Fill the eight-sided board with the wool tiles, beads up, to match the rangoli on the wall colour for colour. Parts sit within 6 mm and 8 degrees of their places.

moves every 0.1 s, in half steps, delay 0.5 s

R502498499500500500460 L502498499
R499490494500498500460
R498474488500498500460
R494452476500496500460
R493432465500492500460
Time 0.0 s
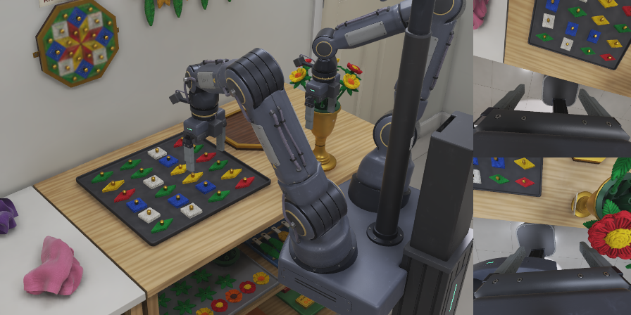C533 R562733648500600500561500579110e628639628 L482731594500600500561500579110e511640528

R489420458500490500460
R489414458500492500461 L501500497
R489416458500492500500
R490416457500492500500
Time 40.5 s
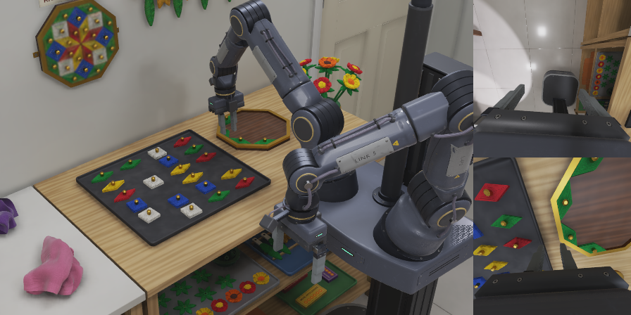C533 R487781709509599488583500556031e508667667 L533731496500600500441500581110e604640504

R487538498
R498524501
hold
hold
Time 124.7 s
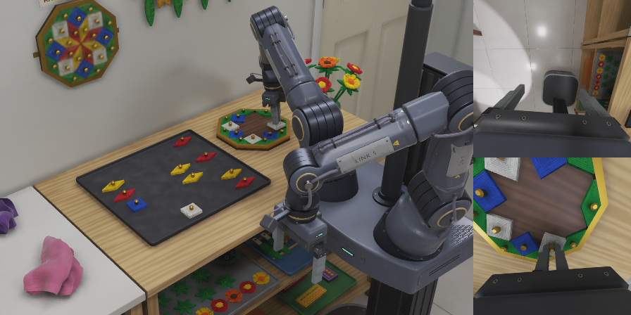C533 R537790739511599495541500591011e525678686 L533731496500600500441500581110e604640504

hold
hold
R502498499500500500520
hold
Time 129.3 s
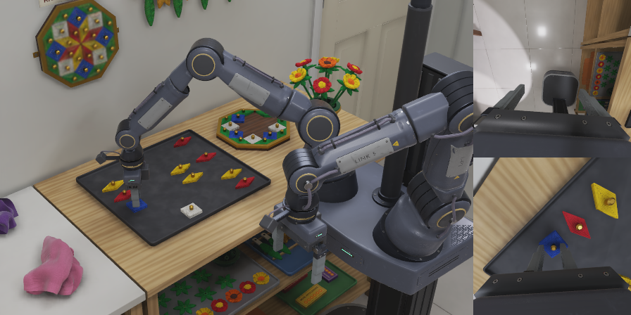C533 R428793629501600500493500600031e482678630 L533731496500600500441500581110e604640504

hold
R501498502500500500477
R500498504
hold
R501498502
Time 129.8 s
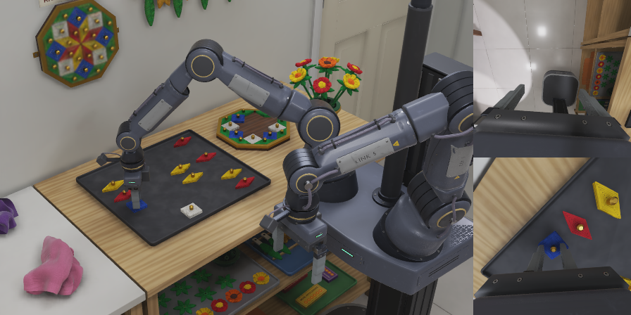C533 R428793629500600500493500600031e482677630 L533731496500600500441500581110e604640504

hold
hold
R502498499500500500496
hold
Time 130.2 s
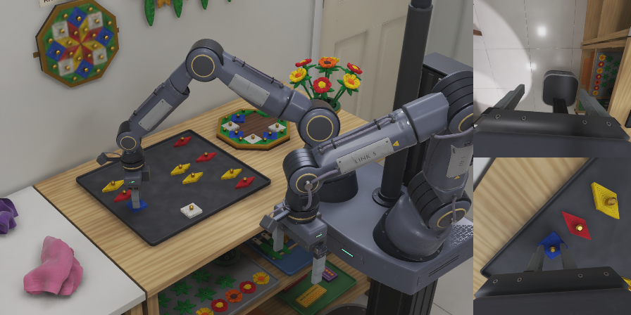C533 R428793629500600500493500600012e482678630 L533731496500600500441500581110e604640504

hold
R503494501
R503474501
R507450508
R520434532500502500500
R535434561500506500500
R549452585500510500500
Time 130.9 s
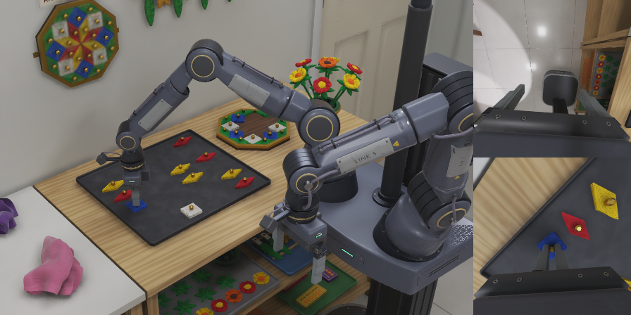C533 R428793629500600500493500600011e482678630 L533731496500600500441500581110e604640504

R557474596500514500500
R560490602500516500500
R557496601500516500500
R559498600500516500500
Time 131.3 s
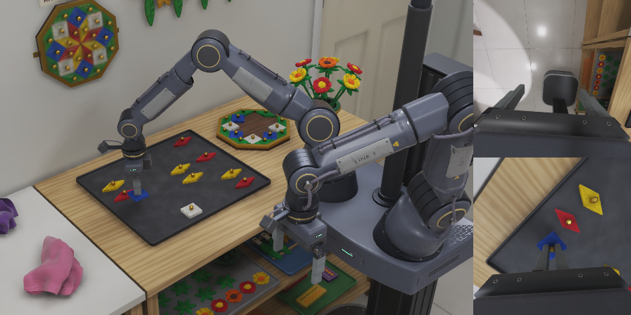C533 R432780637500600500496500600011e489669634 L533731496500600500441500581110e604640504

R560498602500516500500
R562498601500514500500
R562498601500514500500
R563498600500516500500
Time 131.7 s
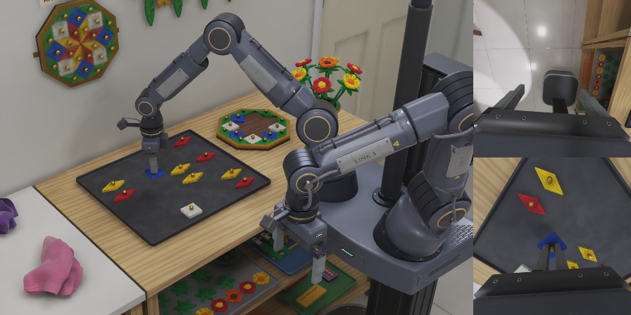C533 R443779656500600500506500600011e496663643 L533731496500600500441500581110e604640504

R565498599502516499500
R566496596502516499500
R569498597500516500500
R570498596500516500500
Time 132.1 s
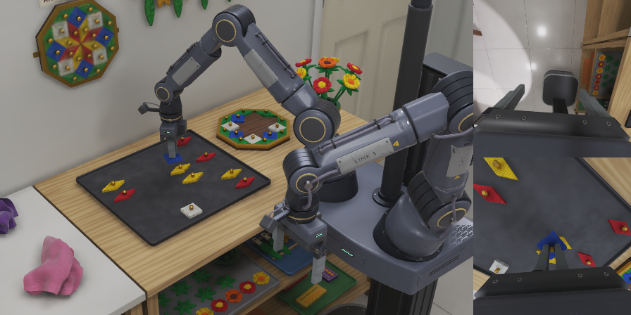C533 R457779679500600500518500598011e502662652 L533731496500600500441500581110e604640504

R571500593500514500500
R574498594501514502500
R577498592501516502500
R579496587502516499500
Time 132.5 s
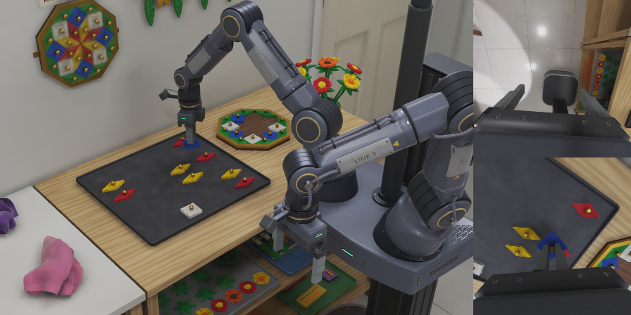C533 R469778697500600500528500596011e507662660 L533731496500600500441500581110e604640504

R580498584502516499500
R583500582500514500500
R587498580500514500500
R589498577500516500500
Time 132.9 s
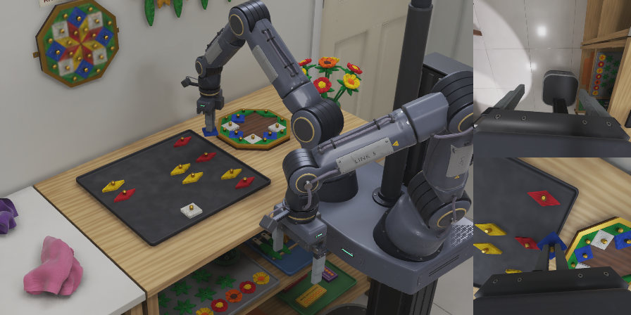C533 R486779718500600500539500592011e512665668 L533731496500600500441500581110e604640504

R590498574500516500500
R596500571500516500500
R595502567501514502500
R589506559503512501500
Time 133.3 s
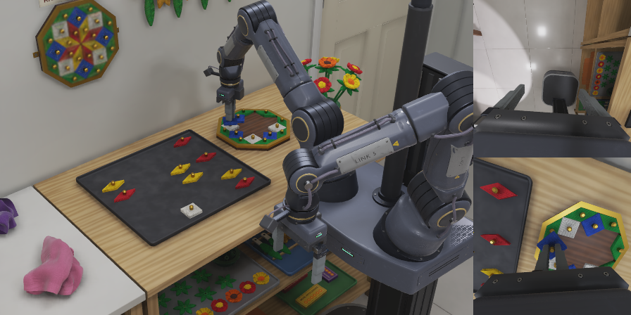C533 R503779735500600500549500587011e518669676 L533731496500600500441500581110e604640504

R576512548502510499500
R549522528
R528528514
R509524504
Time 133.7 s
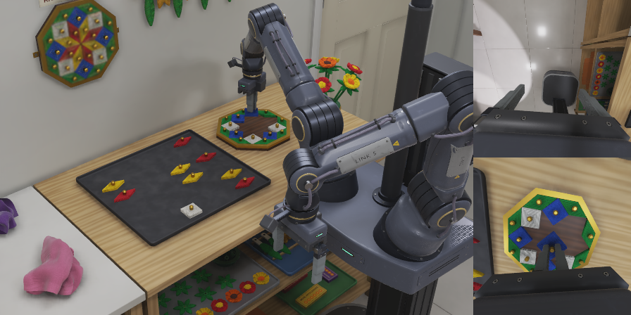C533 R523779749499600500558500581011e526675684 L533731496500600500441500581110e604640504

R504516500
hold
hold
hold
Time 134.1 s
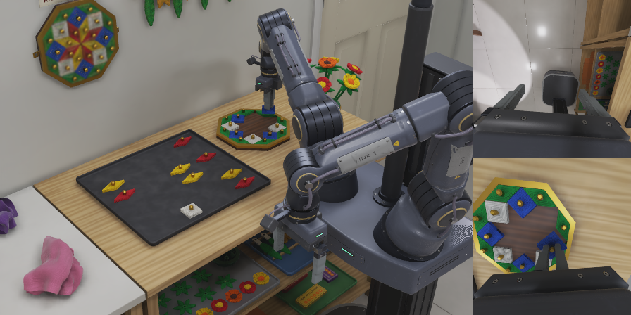C533 R532783754500600500561500579011e530680690 L533731496500600500441500581110e604640504

hold
hold
hold
R501500497
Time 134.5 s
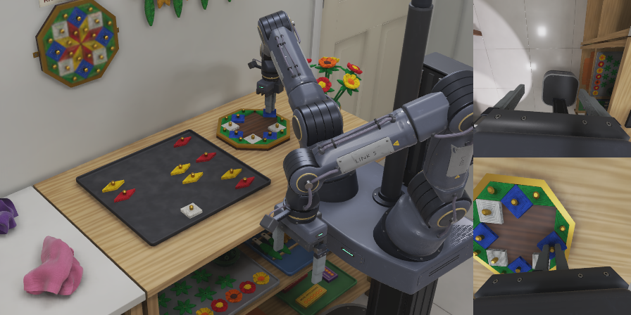C533 R532785755500600500561500579011e531682690 L533731496500600500441500581110e604640504

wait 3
R504510498498500501500
R505522497
R505526497
R502518499
R503514501
R504510503
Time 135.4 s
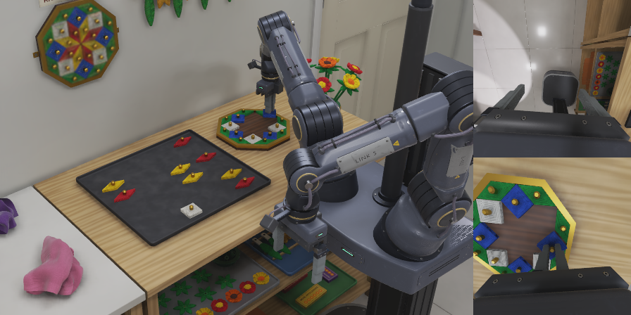C533 R532786754500600500561500579011e531682691 L533731496500600500441500581110e604640504

R505506502
R503504501
R502502499
hold
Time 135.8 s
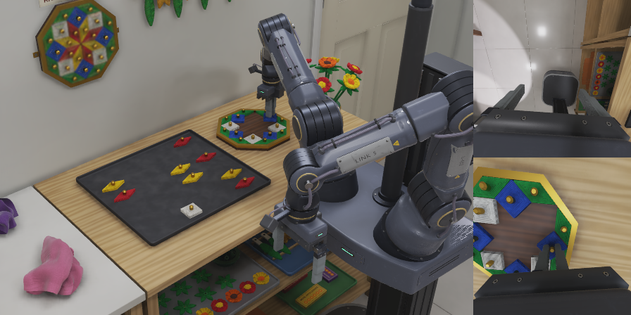C533 R532791754500600499561500579011e531685692 L533731496500600500441500581110e604640504

R502500499
hold
R502500499500500500520
hold
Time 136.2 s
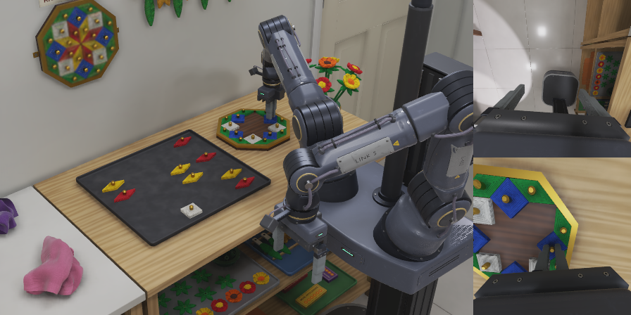C533 R533792755500600500561500579011e531686693 L533731496500600500441500581110e604640504

hold
hold
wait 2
R501494497
R498474496
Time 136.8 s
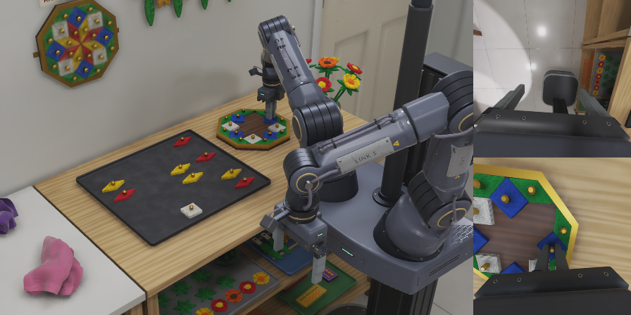C533 R533792754500600500561500579025e531686693 L533731496500600500441500581110e604640504

R493452492
R476440468501494502500
R455444438501488502500
R438456415501482502500
R435474410500476500500
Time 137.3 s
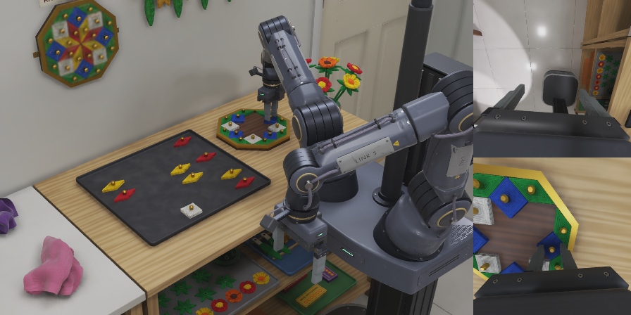C533 R533791754500600499561500579031e531685692 L533731496500600500441500581110e604640504

R431486403501472502500
R435494401501472502500
R437496397499472503500
R441498400499474503500
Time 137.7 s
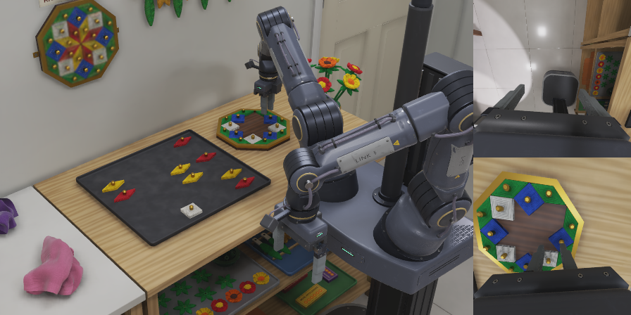C533 R526781746499600501556500583031e527672683 L533731496500600500441500581110e604640504

R440498398499474503500
R444498396501472502500
R445498395501472502500
R449498393499472503500
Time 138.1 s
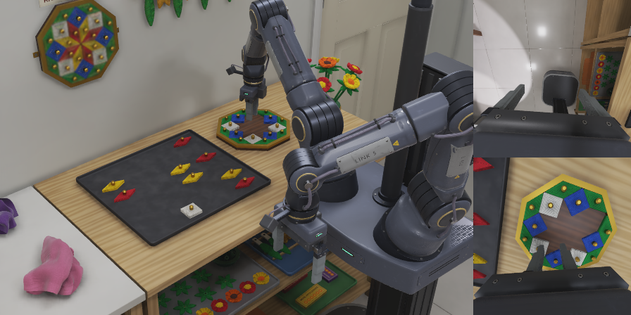C533 R510778724498600501537500593031e523662672 L533731496500600500441500581110e604640504

R452498394499474503500
R453496393499474503500
R455498392499474503500
R457498391499472503500
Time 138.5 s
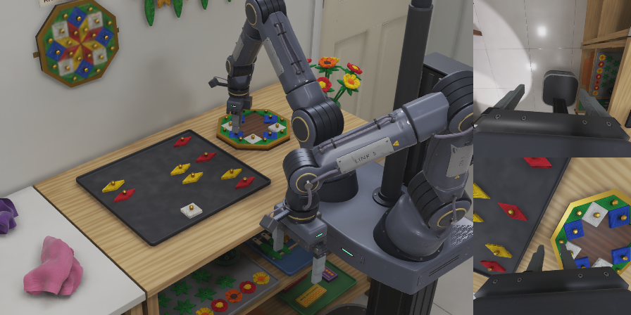C533 R499778706496600501521500598031e521655663 L533731496500600500441500581110e604640504

R460498389498472501500
R463498390498474501500
R464498388499474503500
R466498387499472503500
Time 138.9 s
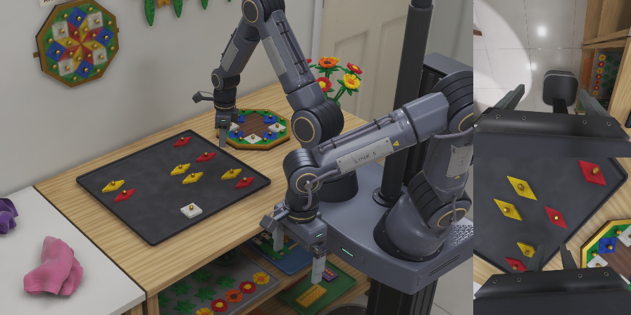C533 R488778684495600500502500600031e519651655 L533731496500600500441500581110e604640504

R470500386499472503500
R473506387499472503500
R475518386499472503500
R477528394499474503500e449522461
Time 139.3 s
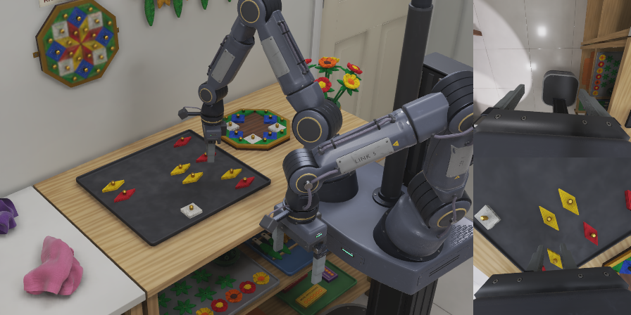C533 R478778658494600498480500598031e516650648 L533731496500600500441500581110e604640504

R485544417498478501500e443532467
R493554449498484501500
R498550476
R500536491
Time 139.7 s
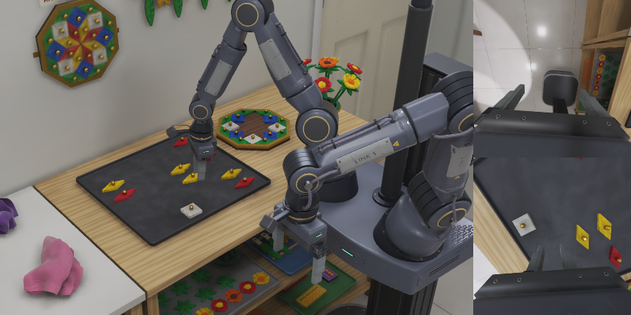C533 R472779638493600497463500593031e509650640 L533731496500600500441500581110e604640504

R500518500
hold
hold
hold
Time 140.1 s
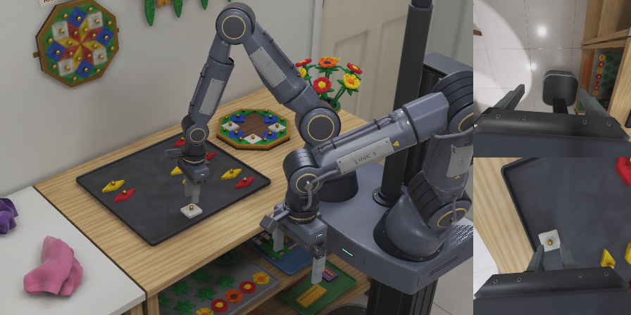C533 R469790622493600496450500587031e498658634 L533731496500600500441500581110e604640504

hold
R503500501500500500477
R501502502
R501502502
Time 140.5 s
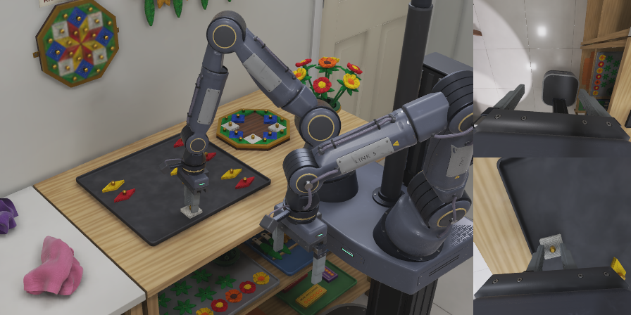C533 R469793622492600495450500587031e496660633 L533731496500600500441500581110e604640504

hold
hold
hold
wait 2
R503498501500500500496
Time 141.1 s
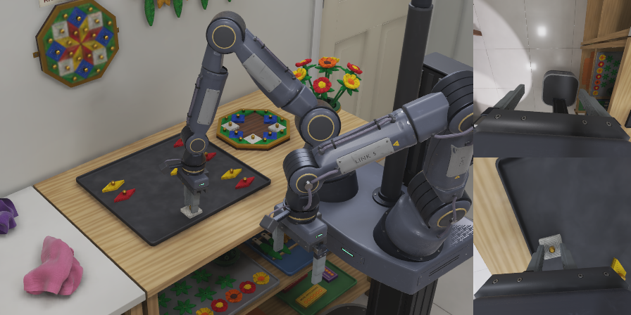C533 R469793623492600495450500587016e496660633 L533731496500600500441500581110e604640504

R503494501
R503476501
R504454507
R514438531500506500500
R524434560500516500500
R532452585500524500500
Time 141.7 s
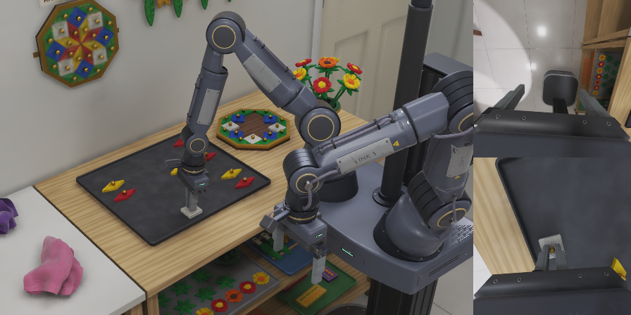C533 R469792623493600496450500587011e496660633 L533731496500600500441500581110e604640504

R537470601500532500500
R539488606500536500500
R537496610500536500500
R536500608500534500500
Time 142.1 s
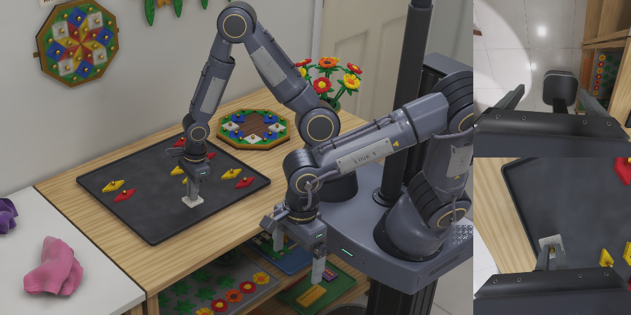C533 R472780631492600496456500590011e507652638 L533731496500600500441500581110e604640504

R535498611500536500500
R532498610501536502500
R531498611502536499500
R531500611502536499500
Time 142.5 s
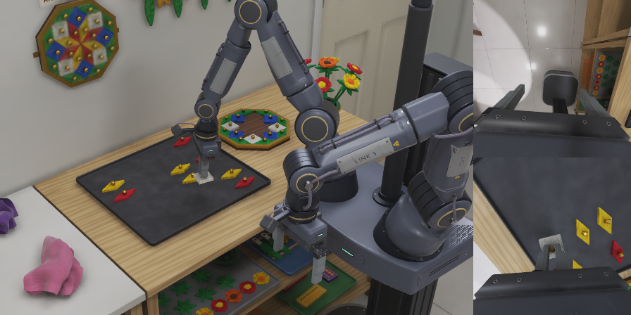C533 R480778652491600498480501598011e516649647 L533731496500600500441500581110e604640504

R531500611500534500500
R532498613500536500500
R531498611500536500500
R531498608503536501500
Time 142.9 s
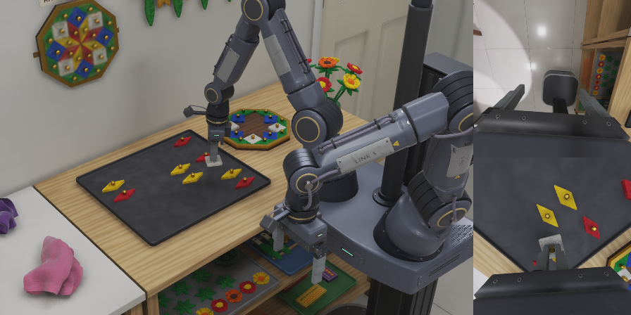C533 R485778672491600500502500600011e520650654 L533731496500600500441500581110e604640504

R532498610503536501500
R534498609500534500500
R536500608500534500500
R539498606500536500500
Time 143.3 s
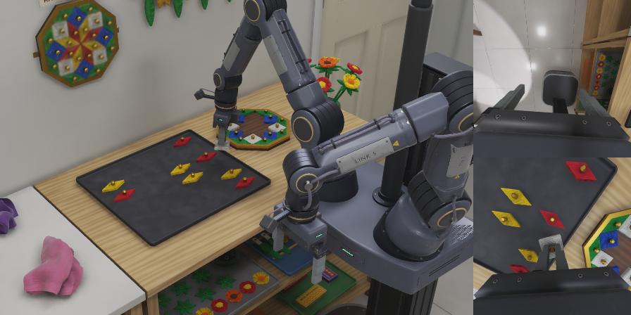C533 R492778695492600502527501596011e521653661 L533731496500600500441500581110e604640504

R541498605500536500500
R544498606501536502500
R546500605503536501500
R547500604502536499500
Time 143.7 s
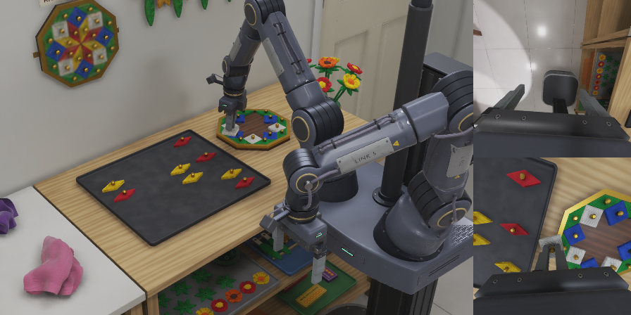C533 R499778718492600504550500586011e521660669 L533731496500600500441500581110e604640504

R547502600500534500500
R545506592500528500500
R538512575501520502500
R526520547503510501500
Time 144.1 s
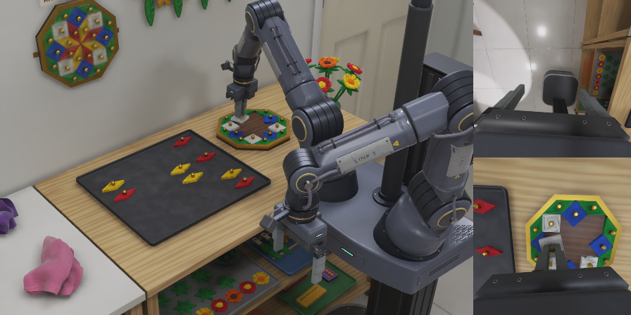C533 R507778740494600506571500570011e522668678 L533731496500600500441500581110e604640504

R516526525
R504524507
R501514502500500500500
hold
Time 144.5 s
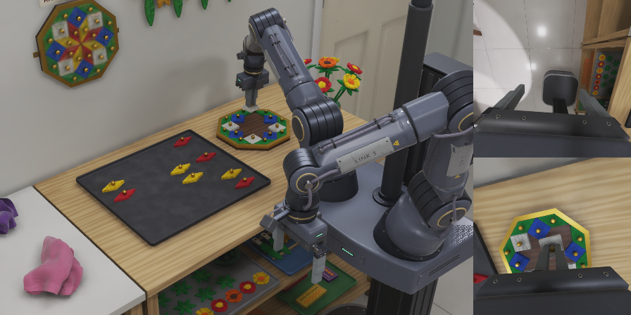C533 R517781760495600507584501554011e525681688 L533731496500600500441500581110e604640504

R502500499
hold
hold
R501512497
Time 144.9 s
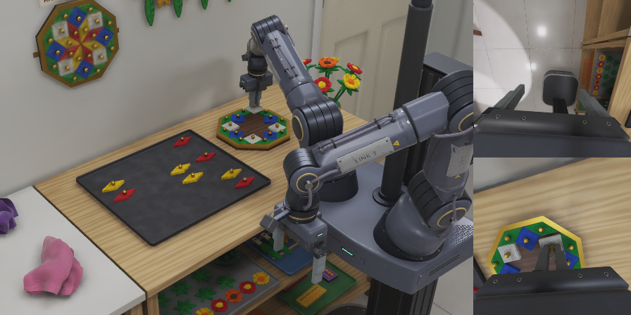C533 R518785762495600507585500553011e526686691 L533731496500600500441500581110e604640504

R503524496502502499500
R503528496
R502520499500500500500
R501512502
R502508504
R503506501
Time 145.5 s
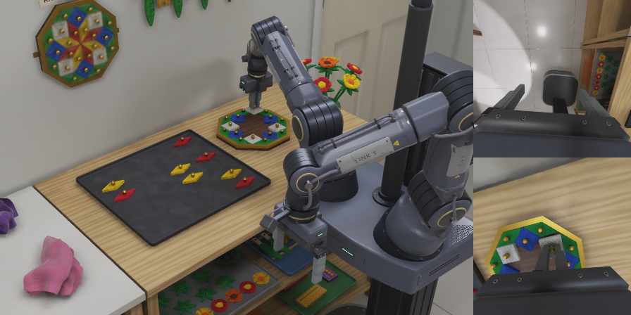C533 R518788761495600508585500553011e526687691 L533731496500600500441500581110e604640504

R502506499
hold
hold
R500500500500500500520
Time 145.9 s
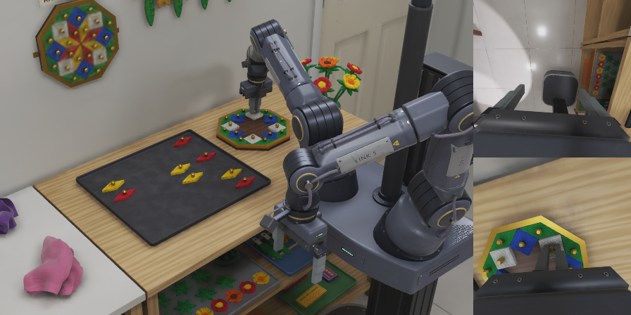C533 R518791762495600507585500553011e526690692 L533731496500600500441500581110e604640504

hold
hold
hold
hold
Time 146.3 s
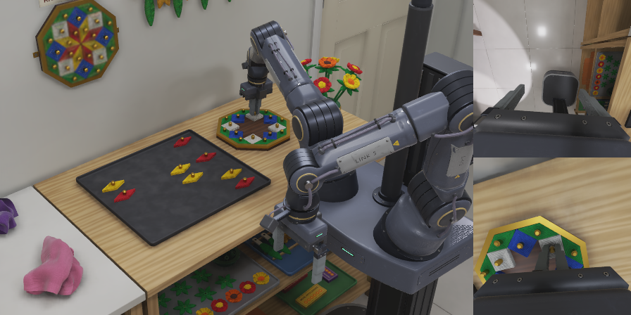C533 R518792762495600507585500553011e526690692 L533731496500600500441500581110e604640504

hold
R504494498
R501474497
R498448492
R485430467500494500500
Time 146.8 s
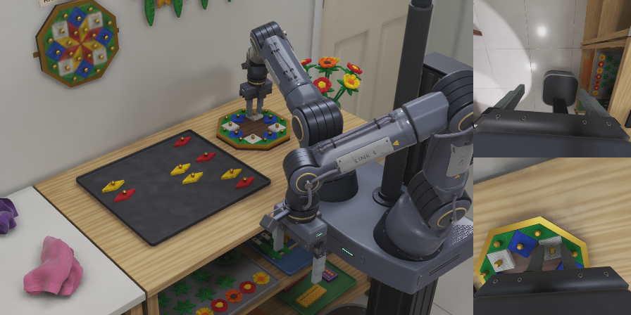C533 R518792762495600507585500553031e526691692 L533731496500600500441500581110e604640504

R471430438500488500500
R456444415500480500500
R448462401499472498500
R445478395499470498500
R442486397497470499500
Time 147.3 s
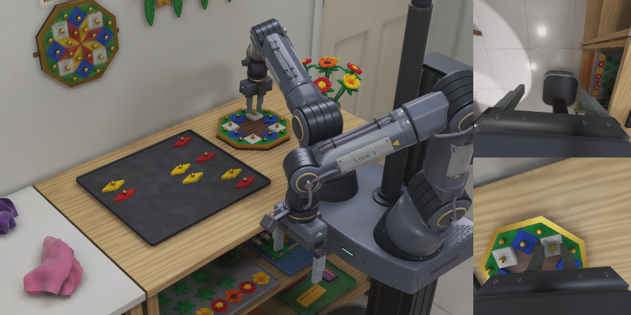C533 R518786761495600508585500553031e525683689 L533731496500600500441500581110e604640504

R440492398498470501500
R437496397498470501500
R438498402499470498500
R434500399499470498500
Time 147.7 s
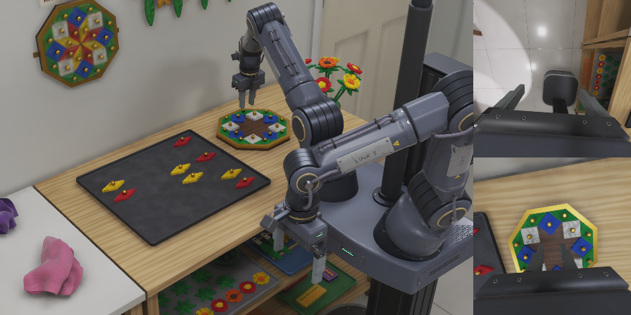C533 R506775740495600507573499568031e521667677 L533731496500600500441500581110e604640504

R432498400500470500500
R430498401498470501500
R430498404497470499500
R429500407499470498500
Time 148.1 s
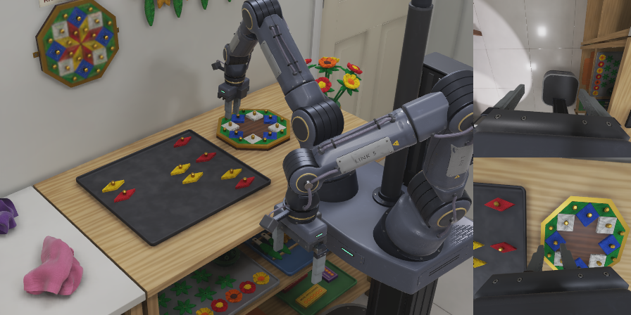C533 R495774722494600505559500580031e518660667 L533731496500600500441500581110e604640504

R427498408500470500500e480498477
R426498410500472500500
R422498410500470500500
R421498413500470500500
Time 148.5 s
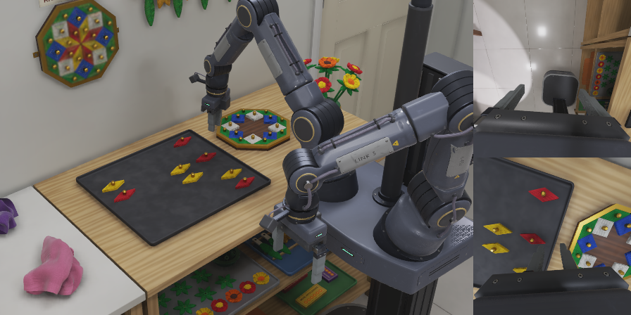C533 R478775700494600503538500593031e515656659 L533731496500600500441500581110e604640504

R421498413500470500500
R419498414500470500500
R417500418500470500500
R415504419497470499500
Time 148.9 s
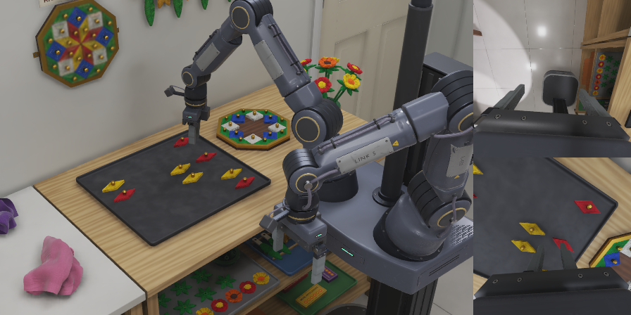C533 R462775681494600502517499598031e509657654 L533731496500600500441500581110e604640504

R413510420499470498500
R415516423500470500500
R416530425501470502500
R424544436500472500500
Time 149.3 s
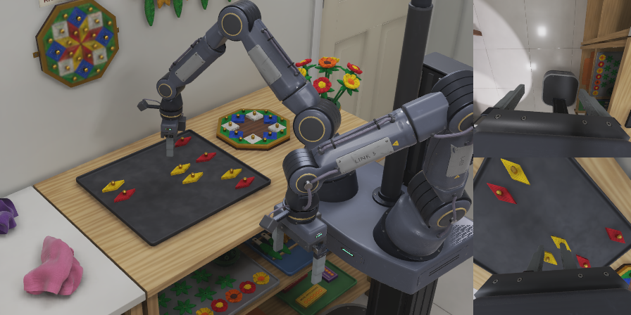C533 R446775666494600501499499600031e501661648 L533731496500600500441500581110e604640504

R446556454500476500500
R467562472498484501500
R487554489499492503500
R496538497
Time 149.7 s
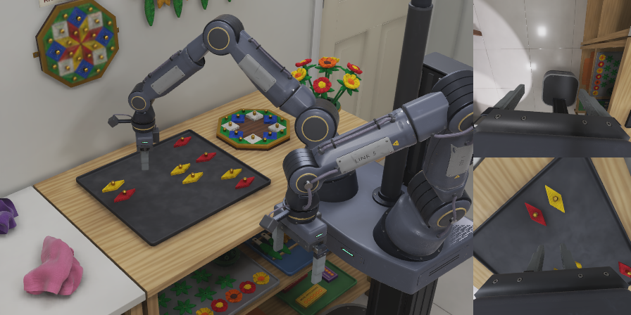C533 R428778649495600499477500597031e490671643 L533731496500600500441500581110e604640504

R503518501
hold
hold
hold
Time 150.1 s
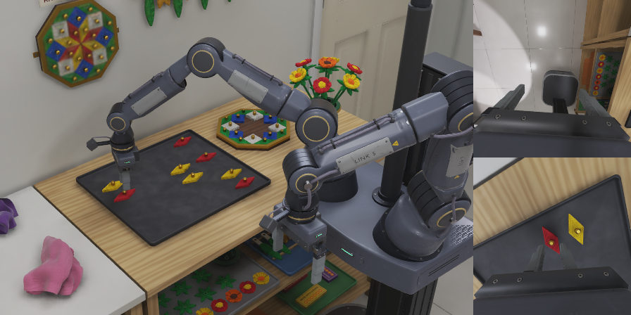C533 R417790641496600498463500593031e481684640 L533731496500600500441500581110e604640504

hold
hold
R502498499500500500477
hold
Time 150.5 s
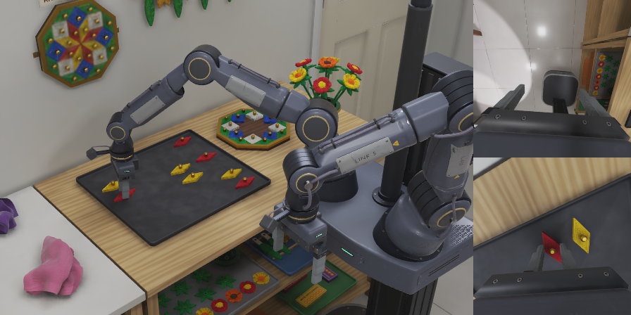C533 R417794641495600498462500593031e481685640 L533731496500600500441500581110e604640504

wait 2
R503498501
hold
R503484501500500500496
R504462503
R511440519500502500500
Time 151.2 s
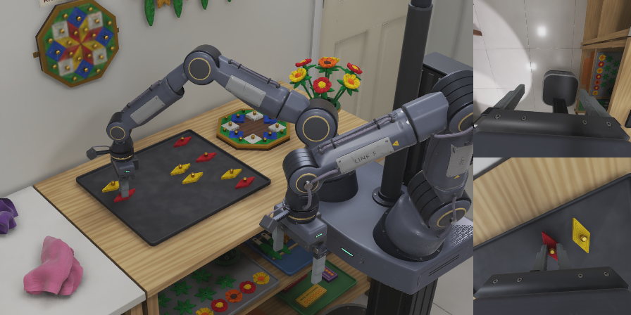C533 R417794641495600498462500593012e481685640 L533731496500600500441500581110e604640504

R525430546500510500500
R540442574500518500500
R548462592500526500500
R554482600500530500500
R559492600500532500500
